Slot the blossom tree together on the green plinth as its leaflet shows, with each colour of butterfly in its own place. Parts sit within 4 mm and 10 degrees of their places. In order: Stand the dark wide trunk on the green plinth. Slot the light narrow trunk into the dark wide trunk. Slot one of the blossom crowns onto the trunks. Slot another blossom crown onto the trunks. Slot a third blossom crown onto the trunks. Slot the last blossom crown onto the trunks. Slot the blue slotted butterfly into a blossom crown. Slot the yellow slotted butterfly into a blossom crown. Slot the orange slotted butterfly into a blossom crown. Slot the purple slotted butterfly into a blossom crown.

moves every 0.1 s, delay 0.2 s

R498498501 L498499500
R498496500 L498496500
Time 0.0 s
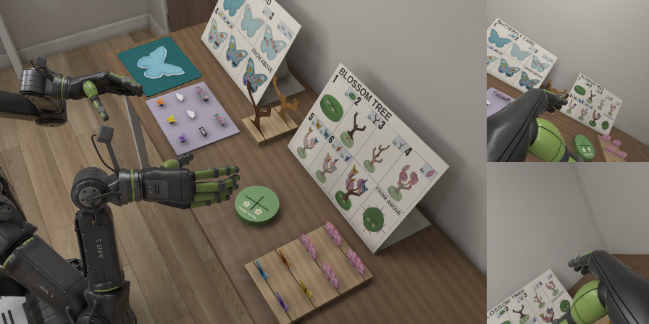C549 R483685408565536567576472442096t515488623i521606624m504606625r487607622l472604602e429743355 L423716486578529444439509421096t515512623i521394624m504394625r487393622l472396602e351767533

R498489500e500491500 L499490501e500491500
R499481500e499483500 L499482501e499482500
R499475501e500477500 L498476501e501477500
R498473501e502475500 L498473500e505476499
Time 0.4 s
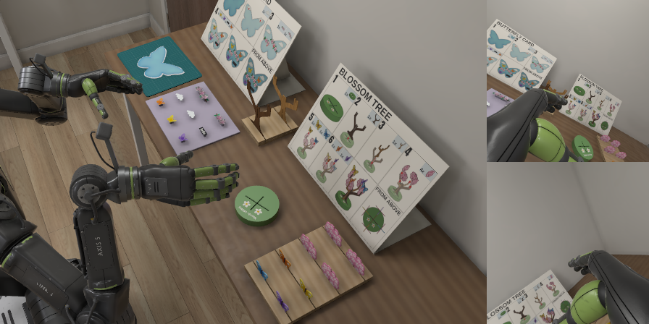C549 R483680408565536567576472442096t515488623i521606624m504606625r487607622l472604602e429738355 L423712486578529444439509421096t515512623i521394624m504394625r487393622l472396602e351763533

R498475500e501477500 L499475500e503477499
R498478500e499480500 L499478500e500479500
R498483501e497485500 L498483500e495483500
R498489501e497492500 L498490501e494490500
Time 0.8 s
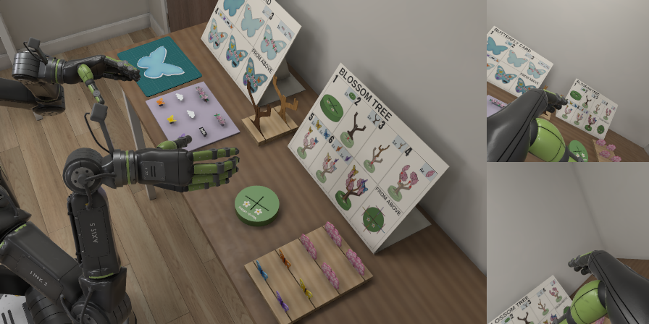C549 R483670408565536567576472442096t515488623i521606624m504606625r487607622l472604602e430728355 L423701486577529444439509421096t515512623i521394624m504394625r487393622l472396602e353753532

Le497497500
L498500500
hold
R498498500
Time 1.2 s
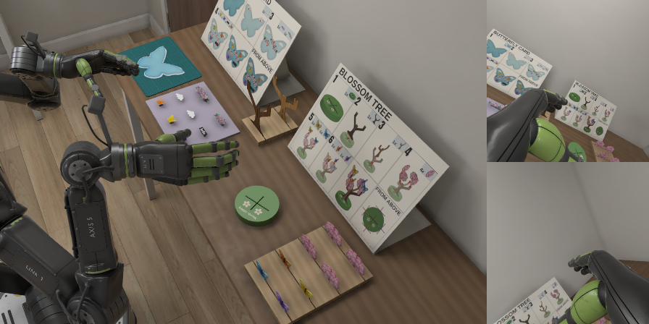C549 R483668408565536567576472442096t515488623i521606624m504606625r487607622l472604602e429726355 L423699486578529444439509421096t515512623i521394624m504394625r487393622l472396602e351750532

hold
B504499497
B513497491
B525495484
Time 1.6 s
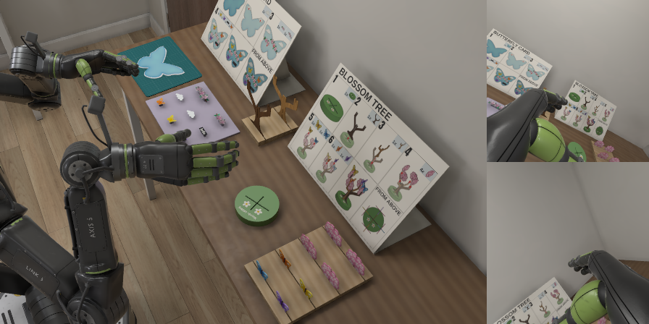C549 R483668408565536567576472441096t515488623i521606624m504606625r487607622l472604602e429726355 L423699486577529444439509421096t515512623i521394624m504394625r487393622l472396602e352750533

B536493477
B544491471
B549490468
B551489467
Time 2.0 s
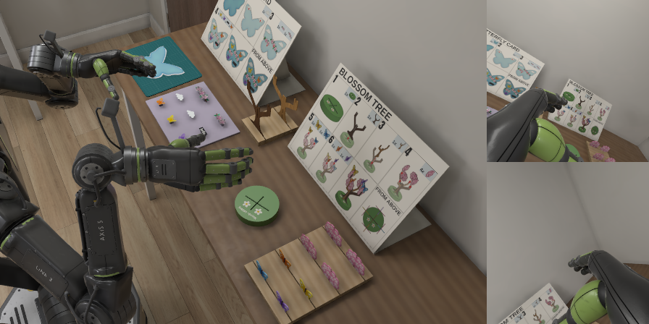C549 R495668402569536563572472437096t515488623i521606624m504606625r487607622l472604602e437726354 L440699485574529439434509425096t515512623i521394624m504394625r487393622l472396602e372750536

B549489467
B544490470
B538492475
B529494481
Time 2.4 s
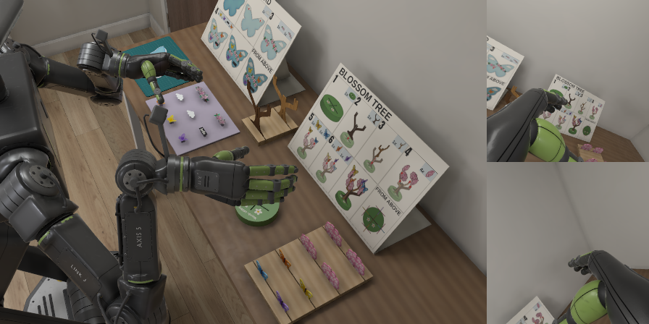C549 R512668393575536556566472430096t515488623i521606624m504606625r487607622l472604602e449726350 L466699480567529432427509432096t515512623i521394624m504394625r487393622l472396602e402750538

B517497489
hold
hold
hold
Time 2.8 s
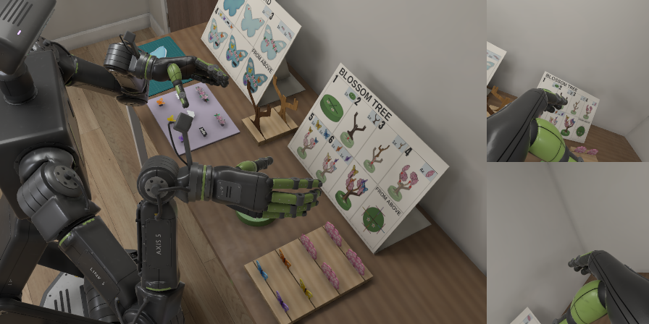C549 R519668389577536553563472427096t515488623i521606624m504606625r487607622l472604602e454725348 L476699478564529429424509435096t515512623i521394624m504394625r487393622l472396602e414750538

hold
hold
hold
hold
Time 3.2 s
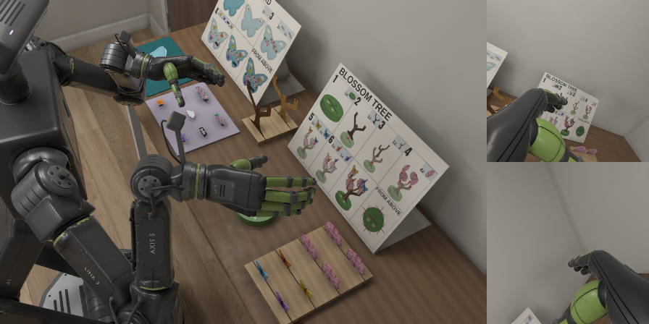C549 R517668389577536553563472427096t515488623i521606624m504606625r487607622l472604602e454726349 L475699478564529429425509435096t515512623i521394624m504394625r487393622l472396602e414750538

hold
hold
hold
hold
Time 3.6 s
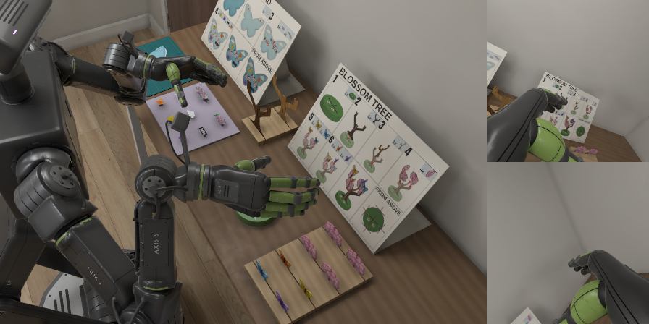C549 R518668389577536553563472427096t515488623i521606624m504606625r487607622l472604602e454726349 L475699478564529429425509435096t515512623i521394624m504394625r487393622l472396602e414750538

Li499500500m500510500r500504501
R499499501 Li497500500m500534493r500524499l501512505
Li495500500m501555471r501558481l504543504
Li495500500m502549457r502560455l507563481
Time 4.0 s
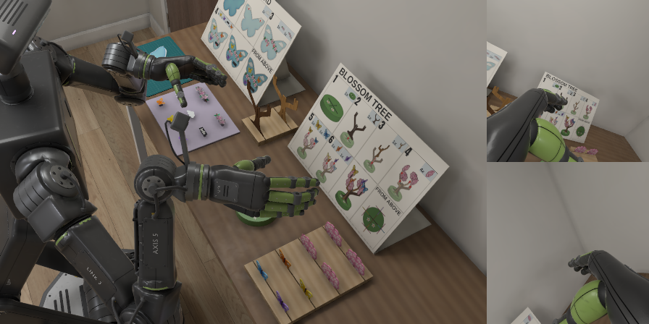C549 R518668389577536553563472427096t515488623i521606624m504606625r487607622l472604602e454726349 L475699478564529429425509435096t515512623i520394624m504407625r487401622l472398604e414750538

Lm502527461r503538450l506550456
Lr502511467l503523457
Lm501503492r501501489l500502476
Lm500500495r500500498l500499492
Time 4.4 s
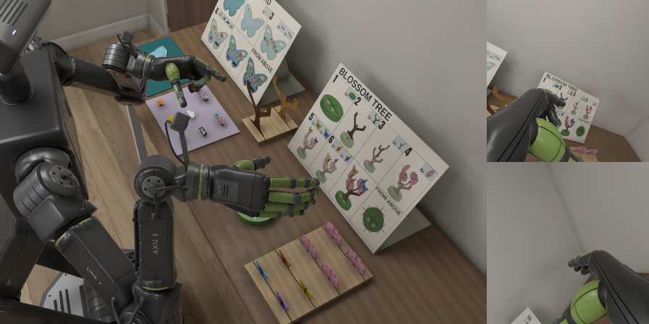C549 R518668389577536553563472427096t515488623i521606624m504606625r487607622l472604602e454726349 L475699478564529429425509435072t515512623i515395624m506456579r490460572l479463569e414750538

Lr500499496l500499496
hold
hold
hold
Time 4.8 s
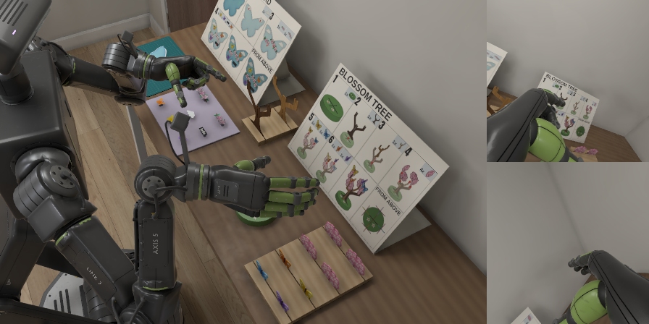C549 R518668389577536553563472427096t515488623i521606624m504606625r487607622l472604602e454726349 L475699478564529429425509435072t515512623i515395624m506456574r490460567l478461560e414750538

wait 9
R498498500 L499499502t500499501i500502501
R495498494 L501498508501500501500t500488502i500517502
R490497486 L503498517502501503500t500488501
R484499475 L507501529503501505500t500487501i500513500
R478502465 L510507538505501506500t500492500i500509499
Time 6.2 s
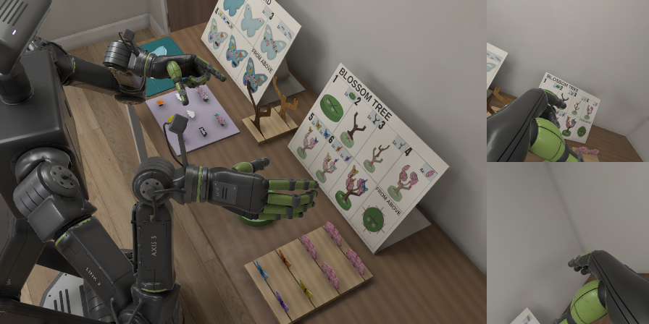C549 R516668386577536553563472427096t515488623i521606624m504606625r487607622l472604602e453727348 L476699481563532429424508436057t515505624i515409626m506456574r490460567l478461559e413749541

R475504460 L511514543506502507500i500511500
R474505457 L512520545506502508500t500497498i500512500
R473507455 L513523545506501508500t500491499i500512500e472494528
R473508455 L512524543506501508500t500489500i500505500
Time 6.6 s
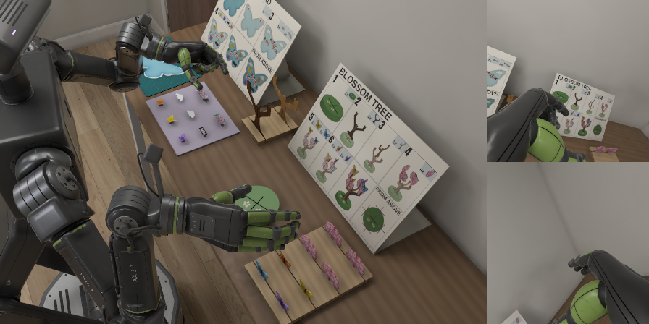C549 R506669368577536553563472427096t515488623i521606624m504606625r487607622l472604602e447735348 L481706500557544431422505438042t515496625i515422626m506456574r490460567l478461559e404747553

R474509455 L512524543506502508500t500488500i500505500
R475512457e488509498 L513524544506502508500t500489500
R478518462e482513498 L513524544505501508500t500501500r500500499
R480523468e484516503 L512525543506501508500t500497500i500507499m500500499r500500498l501500499
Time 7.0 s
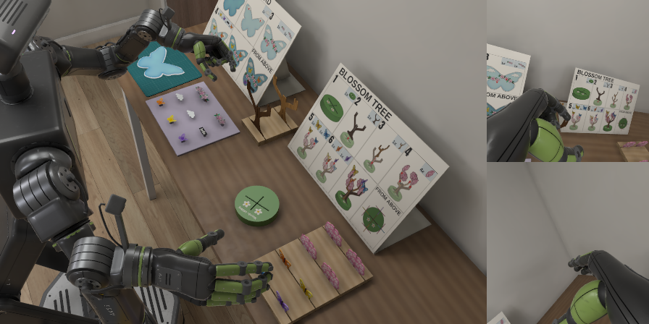C549 R495674349577536553563472428096t515488623i521606624m504606625r487607622l472604602e443740349 L487717519549557434419501441025t515482624i515429625m506456574r490460567l478461559e394743562

R485519477e486514503 L512525544506501508500t500496500i500501500m500501500r500500499l501500500
R490512485e485509498 L513525544506501508500t500495500i500499500m500500501
R494504493e489503496 L513524540506501507500t500498500i500499500m500500501r500500501l500500501
L512524534505501506500t500498500i500498500
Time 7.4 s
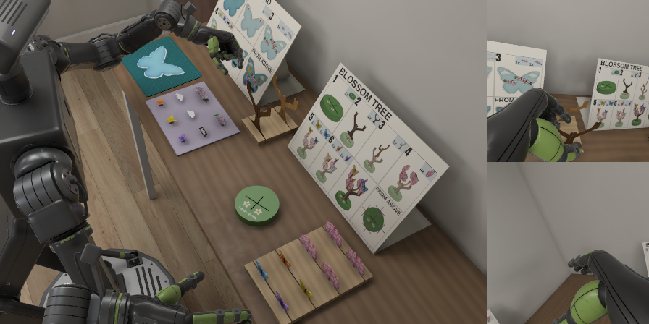C549 R489682337577536553563472428096t515488623i521606624m504606625r487607622l472604602e436746349 L493729538540568438418495442019t515479624i515431625m506457574r490460565l479461559e391739567

L509522517503501504500
L506517501
L502509497
hold
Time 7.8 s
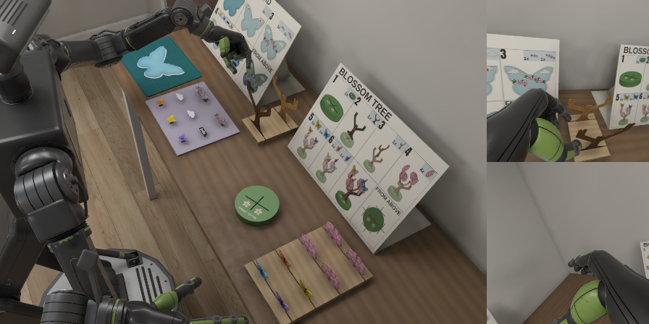C549 R488683337577536553563472427096t515488623i521606624m504606625r487607622l472604602e435746349 L497739547534573441418493444019t515477624i516430625m506457575r490460566l479461560e392739567

L499499500
hold
hold
hold
L498498500
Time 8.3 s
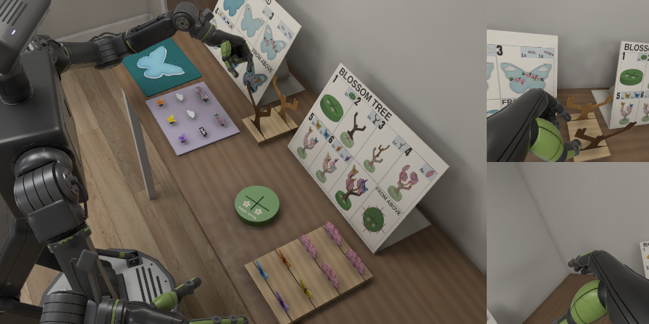C549 R488683337577536553563472427096t515488623i521606624m504606625r487607622l472604602e435746349 L497740546534573441418493443019t515477624i516429625m506457575r490460566l479461560e392739566

R497498501
L498498501
hold
hold
hold
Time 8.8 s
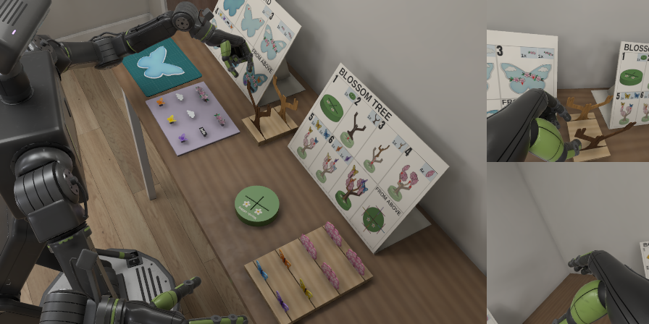C549 R488682337577536553563472427096t515488623i521606624m504606625r487607622l472604602e435746349 L497740546534573441418493443019t515477624i516429625m506457575r490460566l479461560e392739566

L502504498t500495500i500504500
L506509496501500501500
L508514494t500495500i500504500
L509515492t500495500i500505500
L506515492t500496500
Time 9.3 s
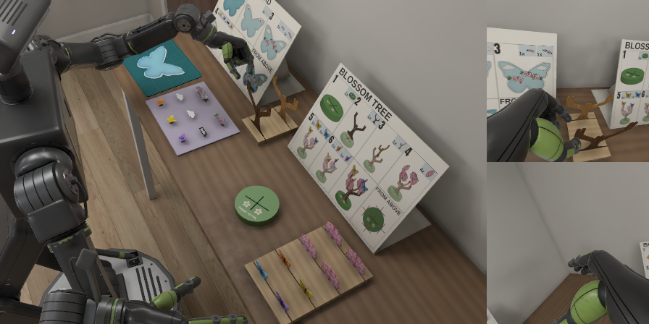C549 R488682337577536553563472427096t515488623i521606624m504606625r487607622l472604602e435746349 L500744545534574442418492443012t515472624i516433625m506457575r490460566l479461560e394740565

L503512493t500496500i500505500
L501506497t500496500i500505500
Lt499496500i500505500
Lt499495500i500505500
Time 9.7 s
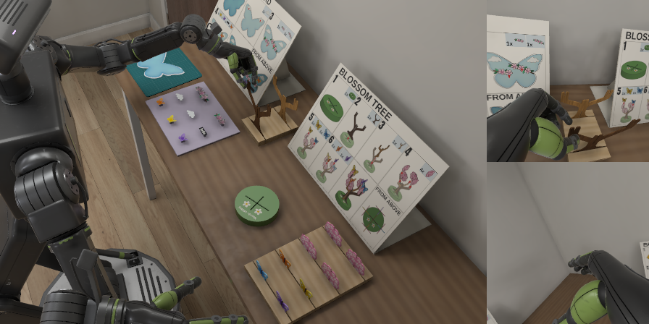C549 R488683337577536553563472427096t515488623i521606624m504606625r487607622l472604602e435746349 L502749542533574442418492443006t516468625i516438626m506457575r490460566l479461560e395743562

Lt500495500i501505500
Lt500495500i501505500
Lt500495500i501505500
Lt500499500
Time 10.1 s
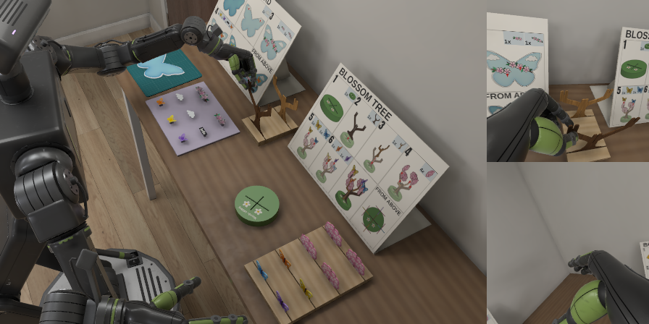C549 R488683337577536553563472427096t515488623i521606624m504606625r487607622l472604602e435746349 L502749542534574442418493443000t515462625i516444626m506457575r490460566l479461560e395743562

Lt500495498i500504498m500500499r500500499l500500499
Lt501491496i501508496m500500497r500500497l500500497
Lt501489496i501508496l501500497
L499493501i501509497m500500497r500500497
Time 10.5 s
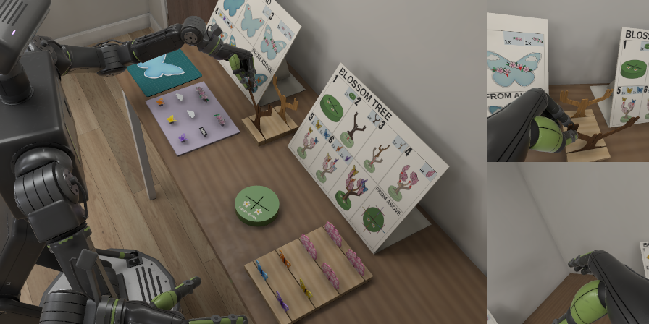C549 R488683337577536553563472427096t515488623i521606624m504606625r487607622l472604602e435746349 L502749542534574442418493443000t515461625i516447625m506456574r490460566l479461559e395743562

L498487501m500500497r500500497l501499497
L498483501m500500497
L499485500m500500497r500500497
L499490500500501500500m500500497r500500497l500500498
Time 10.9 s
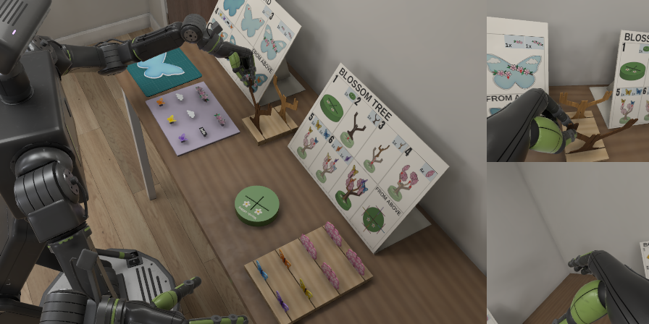C549 R488683337577536553563472427096t515488623i521606624m504606625r487607622l472604602e435746349 L502746542534574442418493443000t515459624i516447625m506456570r490460562l479461555e396741563

hold
Lm500500497r499499497l500500498
hold
L498498500t502491497m500500497l500499499
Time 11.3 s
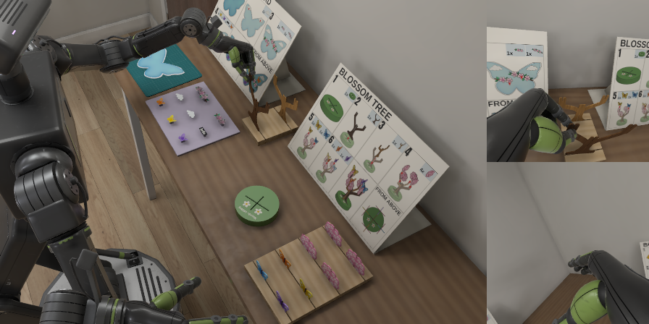C549 R488683337577536553563472427096t515488623i521606624m504606625r487607622l472604602e435746349 L502743542533574442418492444000t514459624i516447625m506456567r491460559l479460553e397740563

L498493497500499500500
L498487492500498499500m500499498r500499499l500499499
L496484478499496498500
L494485465499493498500
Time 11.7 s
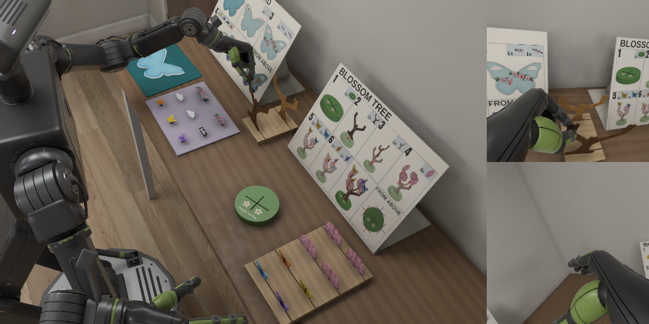C549 R488682337577536553563472427096t515488623i521606624m504606625r487607622l472604602e435746349 L502741541534574442418493443000t515459624i516447625m506456564r490459557l479459552e398740563

L493491456498492498500r500499499l500499500
L493497451498491498500
L492502450498491498500
L492504450498491497500
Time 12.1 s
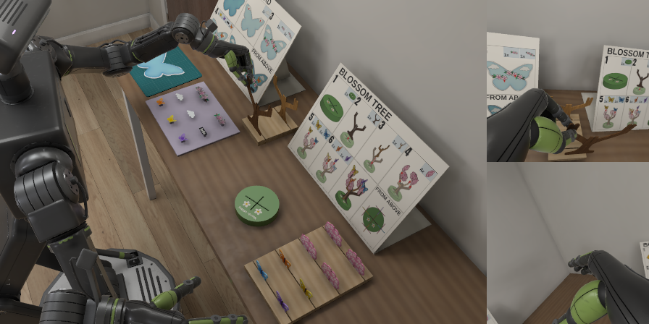C549 R488683337577536553563472427096t515488623i521606624m504606625r487607622l472604602e435746349 L500736525542572444424494435000t515459624i516447625m506455563r490458556l478458551e402744557

L492504450498491497500
R498498501 L492504450498491497500e516513467
L493505450498491498500
L493505449498491498500e519506466
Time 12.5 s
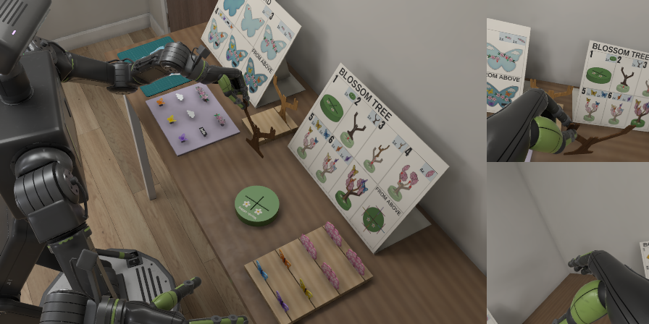C549 R488683337577536553563472427096t515488623i521606624m504606625r487607622l472604602e435746349 L498738499554568450435495424000t515459624i516447625m506455563r490457556l478458551e409751543

L492504449498491497500e520500469
L493504451498492497500e518501464
L493504456498493498500e514503460
L494505463499494499500e510503464
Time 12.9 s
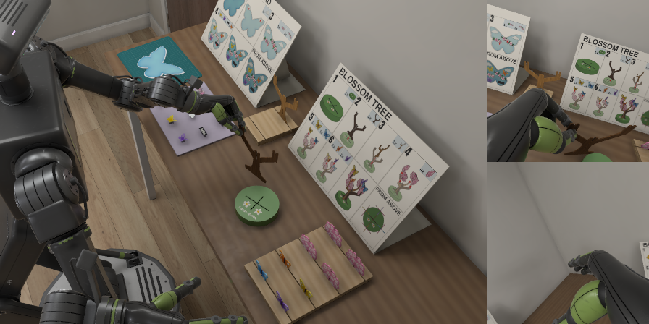C549 R488682337577536553563472427096t515488623i521606624m504606625r487607622l472604602e435746349 L496740479562565455445495417000t515459624i516447625m506455563r490457556l478458551e417753528

L496508477499496499500e504503478
L498511491
L499507499
L499501501500500500500
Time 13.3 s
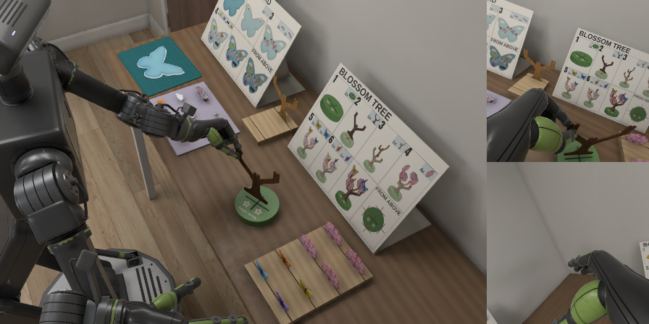C549 R488683337577536553563472427096t515488623i521606624m504606625r487607622l472604602e435746348 L494743466566563460452495413000t515459624i516447625m506455563r490457556l478458551e418755518

hold
L499499500
hold
L498499500500500499500
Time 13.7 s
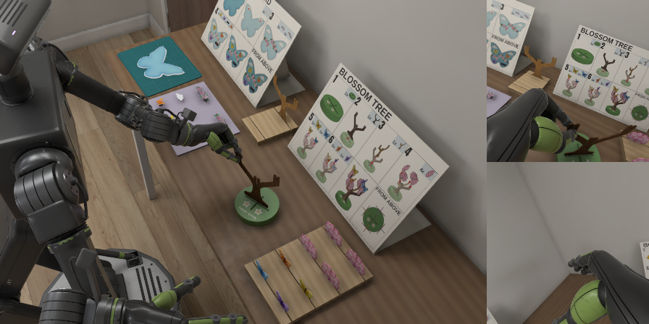C549 R488682337577536553563472427096t515488623i521606624m504606625r487607622l472604602e435746348 L494745466566563460452495413000t515459624i516447625m506455563r490457556l478458551e418755518

L498499499499500498500
L498500499499500497500
L498500499
L498499500499500499500
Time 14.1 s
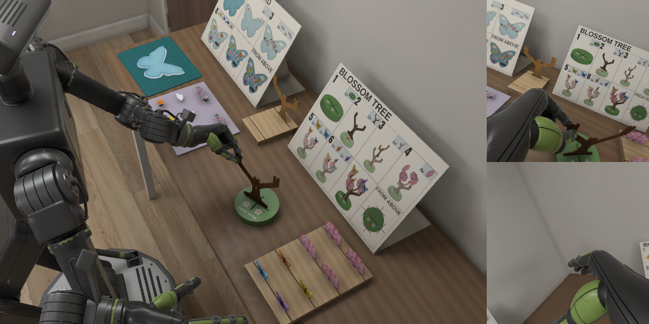C549 R488682337577536553563472427096t515488623i521606624m504606625r487607622l472604602e435746348 L494745465568561459451496413000t515459624i516447625m506455563r490457556l478458551e417756518

L499499500
hold
hold
L499501501
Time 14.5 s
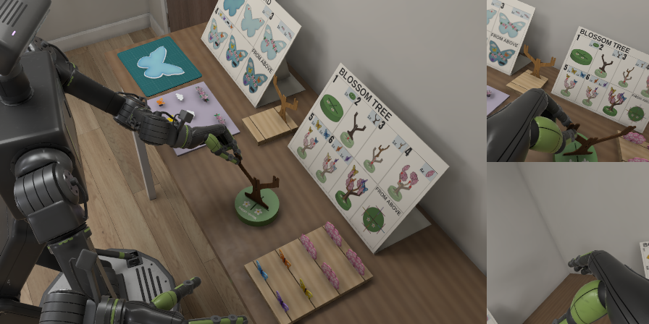C549 R488682337577536553563472427096t515488623i521606624m504606625r487607622l472604602e435746348 L494745464568560459451495413000t515459624i516447625m506455563r490457556l478458551e417756518

L499502501501500499500
L499503502
L499503502
L499502501
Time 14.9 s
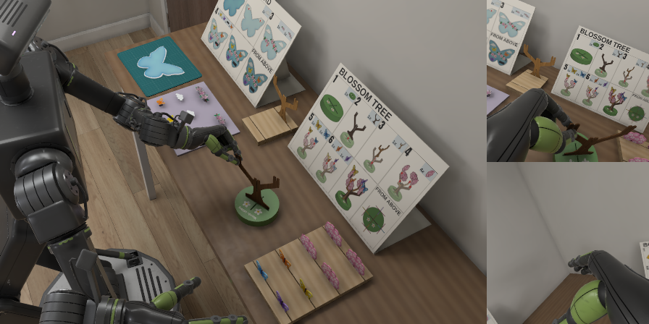C549 R488682337577536553563472427096t515488623i521606624m504606625r487607622l472604602e435746348 L494746465569560459451497413000t515459624i516447625m506455563r490457556l478458551e416756519

hold
hold
hold
L499501499501499501500
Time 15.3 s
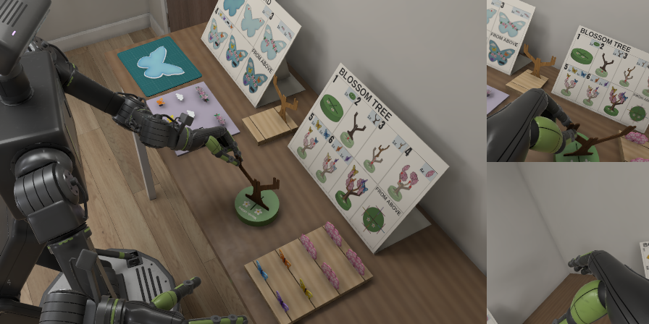C549 R488682337577536553563472427096t515488623i521606624m504606625r487607622l472604602e435746348 L494747465569560459451497413000t515459624i516447625m506455563r490457556l478458551e416757519

L500503498
L500503499501500501500
L500503500501500501500
hold
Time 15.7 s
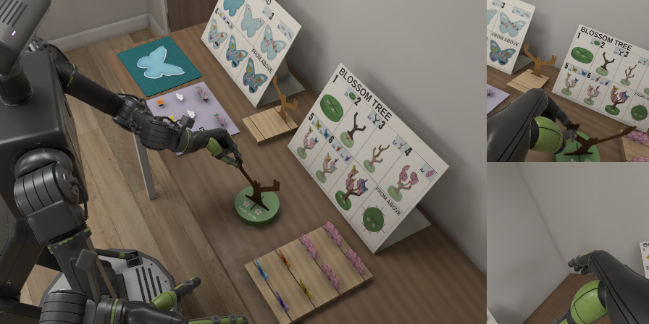C549 R488682337577536553563472427096t515488623i521606624m504606625r487607622l472604602e435746348 L494748464568562461452497412000t515459624i516447625m506455563r490457556l478458551e416757518

hold
Lt502492497i502510496
L499499500
Lt501494498i501507497
Lt500497499i500502499
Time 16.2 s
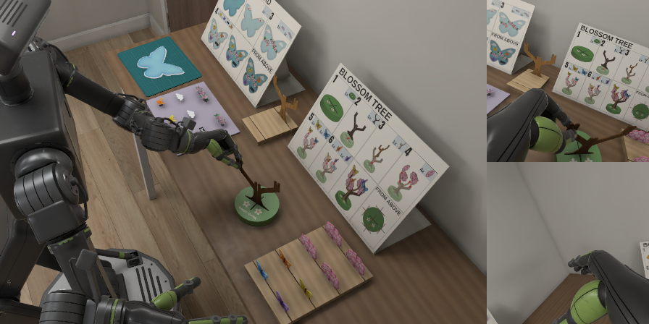C549 R488682337577536553563472427096t515488623i521606624m504606625r487607622l472604602e435746348 L494749464568562461452497412000t515460624i517448625m506455563r490457556l478458551e416757518

Lt500501500i500498500
Lt500503500i500496500
Lt500505500i499495500
Lt500516500i498483500m500501505r500500503l501502502
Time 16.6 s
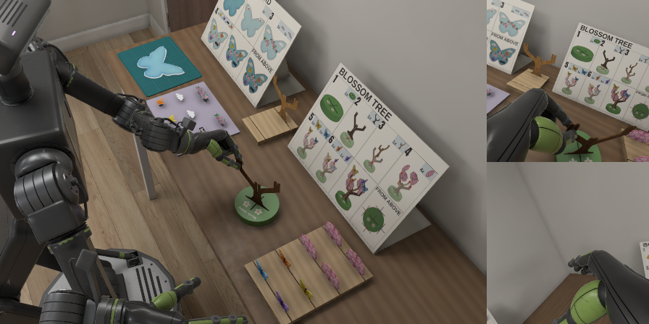C549 R488682337577536553563472427096t515488623i521606624m504606625r487607622l472604602e435746348 L494749464568562461452497412000t515461624i517446625m506455563r490457556l478458551e416757517

Lt500514500i498485500m500501504r500501504l500501503
Lm500501508r500502507l501502505
Li500497500r500501504l500501503
Lm500499504r500499503l501502503
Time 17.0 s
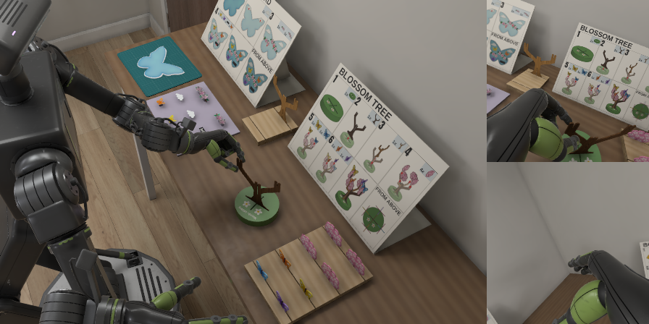C549 R488682337577536553563472427096t515488623i521606624m504606625r487607622l472604602e435746348 L495749464568562461452497412016t515475624i515431625m506456567r490458559l478459553e416757517

Lm500500502r500500502l501501503
Lm500500502r500500502
L498498501l500500502
L494492504m500500502r500501502
L490485509
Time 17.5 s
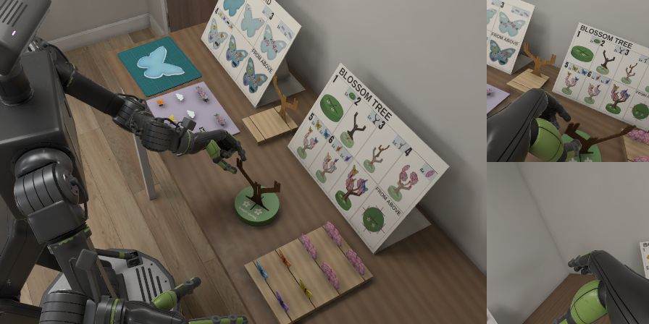C549 R488682337577536553563472427096t515488623i521606624m504606625r487607622l472604602e435746348 L494749464568562461452497412019t515477624i515429625m507457573r490459564l479461558e416757517

L492480518500502501500e503493514
L498479529501505502500e503490524
L512486539501507502500e499490532
L524495544502509503500e496488537
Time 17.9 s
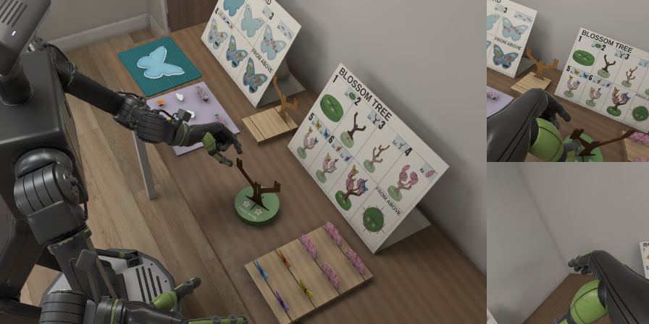C549 R488682337577536553563472427096t515488623i521606624m504606625r487607622l472604602e435746349 L492742469567563460450497413019t515477624i515429625m507457574r490460566l479461559e417754524

L530498546502510503500e495486537
L531497546501510503500e496484534
L530497546501510503500e497482531
L529497546502510503500
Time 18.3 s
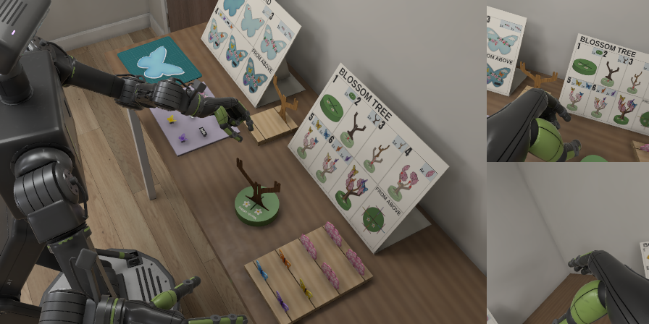C549 R488682337577536553563472427096t515488623i521606624m504606625r487607622l472604602e435746349 L502740489557567453439496421019t515477624i515430625m507457574r490460566l479461559e415748540

L530497547502510503500
L531497547501510503500
L531498547501510502500
L530498546502510502500
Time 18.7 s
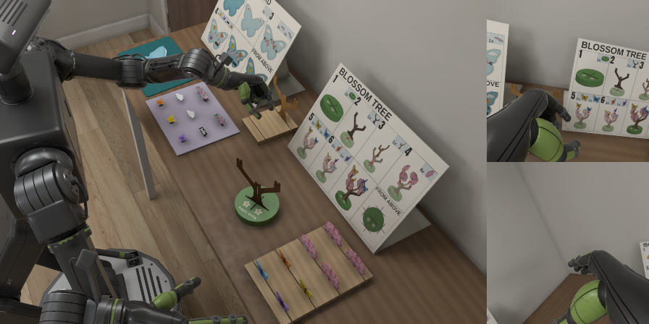C549 R488682337577536553563472427096t515488623i521606624m504606625r487607622l472604602e435746349 L517739511544571445427494432019t515477624i515430625m507457574r490460566l479461559e415739550

L529500544502509503500
L527503539501508503500
L519509521501506501500
L511514503
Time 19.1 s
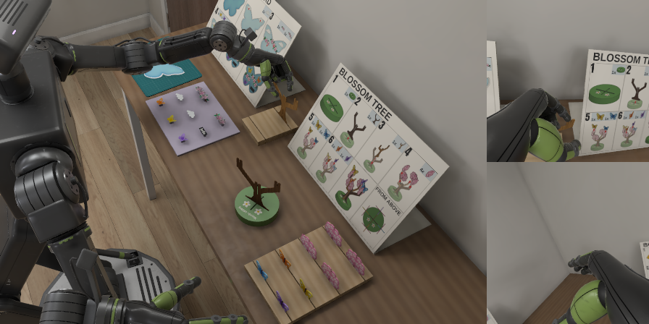C549 R488682337577536553563472427096t515488623i521606624m504606625r487607622l472604602e435746349 L528740528534573441419492442019t515477624i515430625m507457574r490460566l479461559e421729552

L504511497501500500500
L500504498
hold
hold
